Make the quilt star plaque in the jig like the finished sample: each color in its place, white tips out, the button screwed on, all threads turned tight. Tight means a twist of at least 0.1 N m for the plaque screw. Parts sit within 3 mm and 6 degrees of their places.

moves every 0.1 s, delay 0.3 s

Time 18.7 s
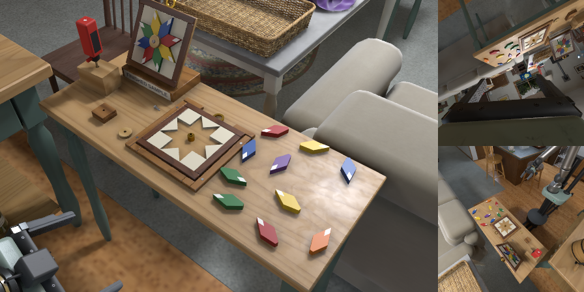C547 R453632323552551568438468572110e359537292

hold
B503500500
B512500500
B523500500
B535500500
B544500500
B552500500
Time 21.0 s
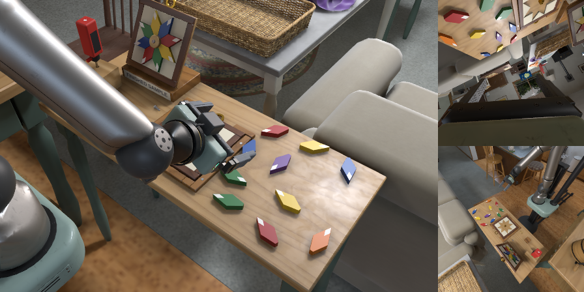C547 R502632382552551568438468572110e409537352

R506509514489494493460
R510515522483491490460
R513519526478488487466
R515520529476485486500
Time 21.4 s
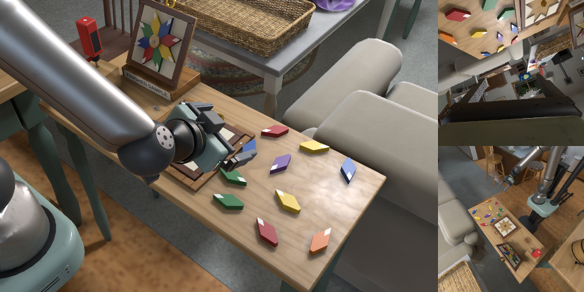C547 R504634385552554566433477571080e410537352

R515521531475483487500
R515522531474482487500
R515522531474482488500
R514521532475481489500
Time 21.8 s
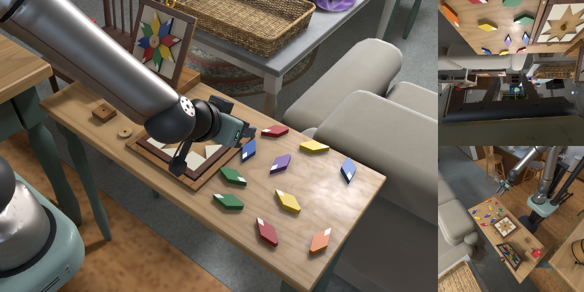C547 R511643398550567556418515555046e419539356

R514520531476480490500
R514519529477481492500
R513518527479482493500
R513519528479480493500
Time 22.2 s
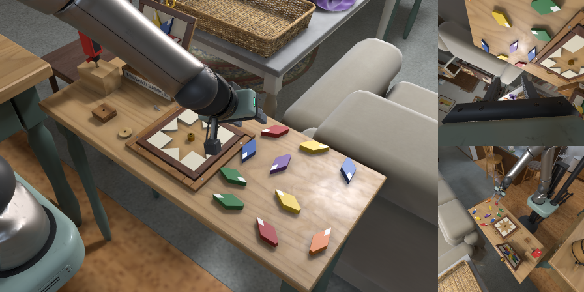C547 R517653412547578542412544517046e431543364

R514520529477478494500
R514520530476477495500
R514520531476477496500
R515521530476476497500
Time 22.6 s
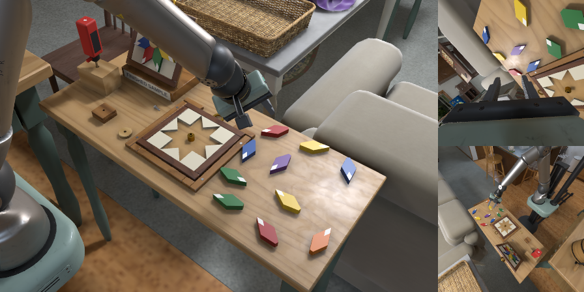C547 R524661424544585528418551473046e436550384

R515521532476475499500
R515521531477475500500
R514523530478475501500
R513526529479477502500
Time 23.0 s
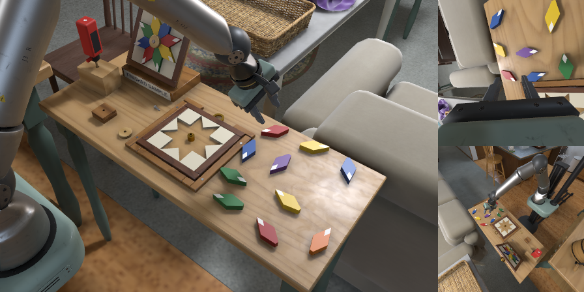C547 R531670438540591511439535429046e438564408

R512528526482480502500
R509526518488485502500
R505521509494492501500
R502513503498497500500
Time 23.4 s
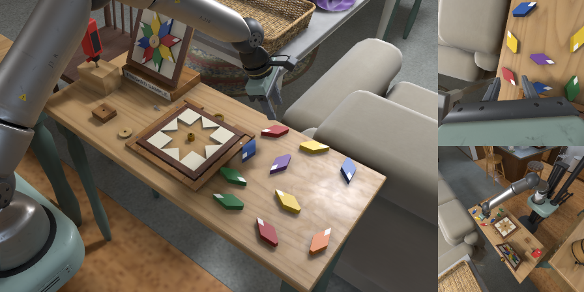C547 R537682451536593494469506405046e444583421

hold
R500501500500500500500
R500500500
hold
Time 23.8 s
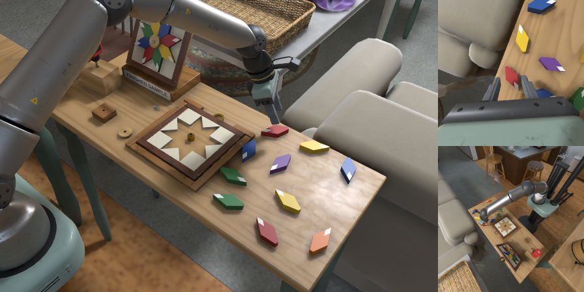C547 R538688454535593491476500403046e447589424

R500505500
R500512499
R501518499
R501519499
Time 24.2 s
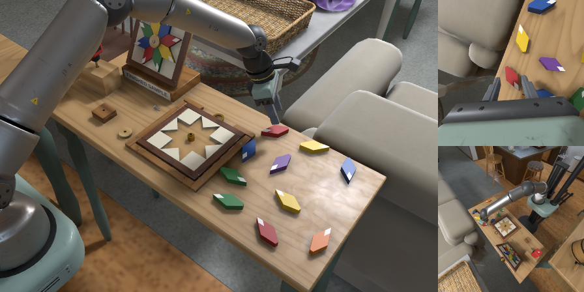C547 R538689454535593491476500403046e447590424

R500519500500499500500
R500518500
R500512500
hold
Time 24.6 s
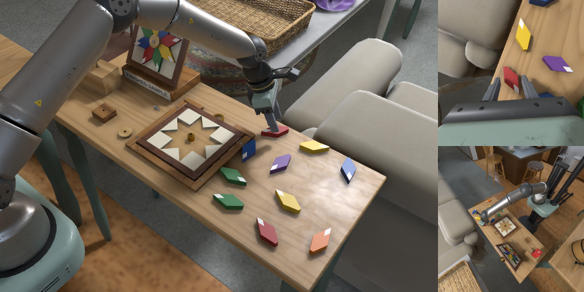C547 R538697453535593491477500403046e449594425

R500500500
hold
R500500500501500500460
R500500500501500500460
R500500500500500500466
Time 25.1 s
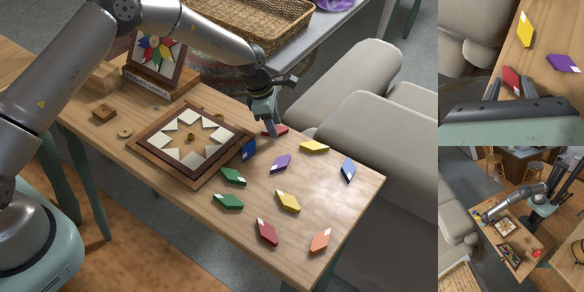C547 R538700453535593491477500403046e449596426

R500500500
hold
R500494499
R500486500
R492478499500499500500
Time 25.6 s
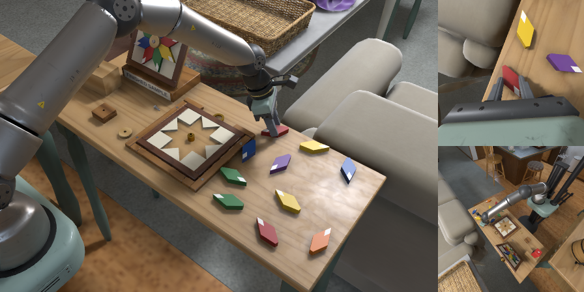C547 R538700453535593492477500403033e449596425

R481472496500497500500
R468475494500496501500
R459485492499495501500
R454494492499494500500
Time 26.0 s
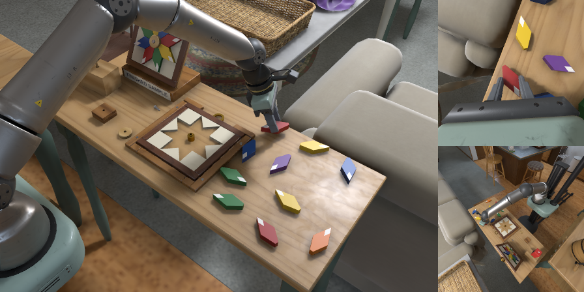C547 R536693453535593493478501402033e445587424

R452498491500494500500
R452500490500494501500
R453500491500494501500
R452500491500494500500
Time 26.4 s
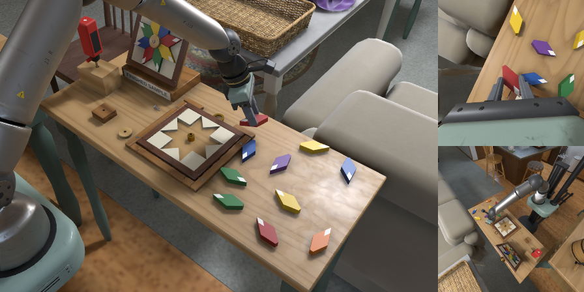C547 R517687450536593496487500401033e432573421

R452500491499493500500
R453500491499493501500
R454501491500494501500
R457504491500495500500
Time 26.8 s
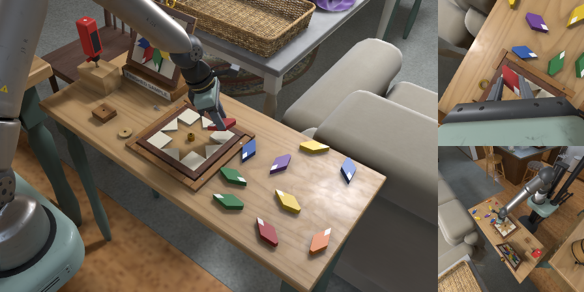C547 R496687446536593499497501400033e419564417

R461508493500495500500
R472511495500496500500
R484513497
R493511499
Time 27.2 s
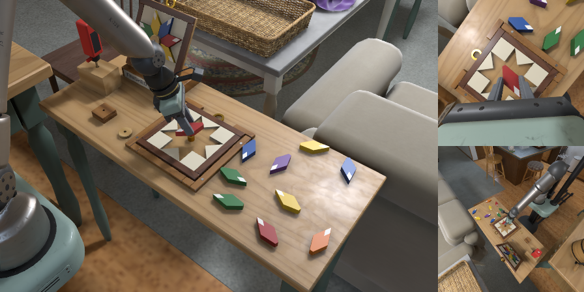C547 R476688442536593503506500400033e408559414

hold
hold
R500500500
hold
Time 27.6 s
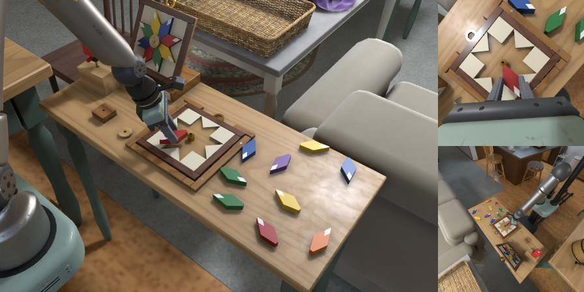C547 R469693441536593504509500400033e406561416

R500502499500499499500
R500504499500499496500
R500505501500499496500
R501505501
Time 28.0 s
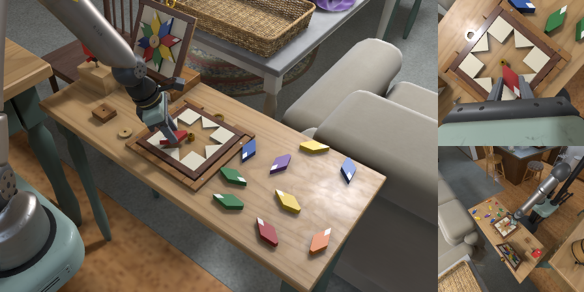C547 R469693441536593504509501400033e406561417

R503505500
R501505500
R499505500
R499506500
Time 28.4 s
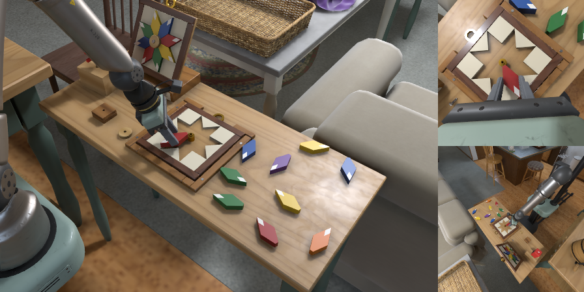C547 R470695441539592504510500401033e404564420

R499505500
R499503500
R499501499
hold
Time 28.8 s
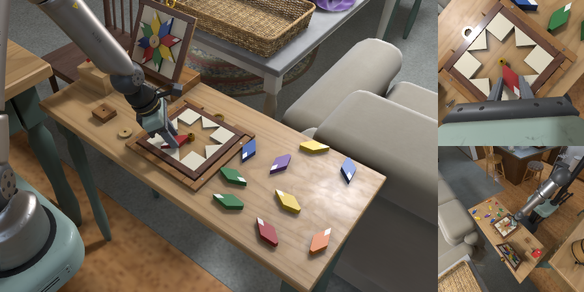C547 R469698441539592504510500401033e405565421

hold
R500500500499500500513
hold
hold
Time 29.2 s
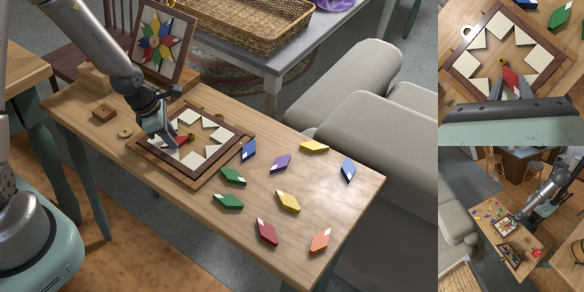C547 R469698441539592504510500401033e405565421

hold
R500498500
R501489500
R506481499500499500500
R521478496500495500500
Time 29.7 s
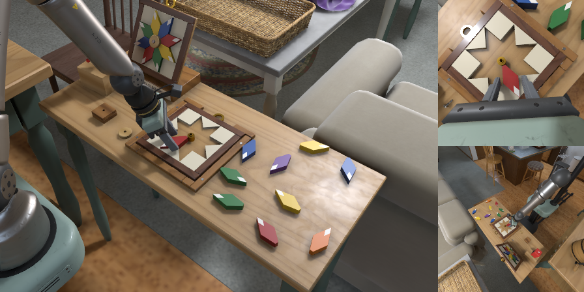C547 R469698441539592503510499401046e404565421

R537480493500492500500
R546488491500490501500
R550496491500489501500
R552499490500488500500
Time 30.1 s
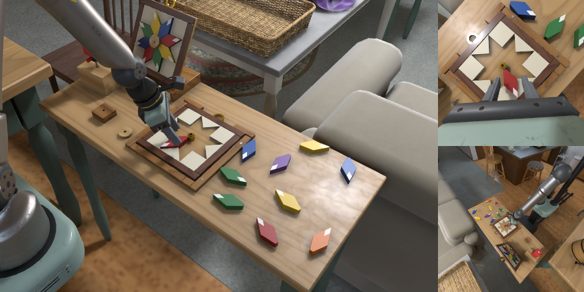C547 R476690440539592505515499401046e411559413

R552499490501488500500
R551500490501488501500
R552500490500489501500
R551500490500489500500
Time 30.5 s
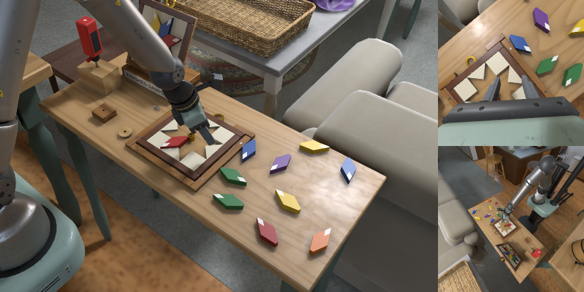C547 R498688435537592512532499405046e435559402

R551501489500488500500
R552501489500488500500
R552500490501489500500
R551500490501489501500e539526461
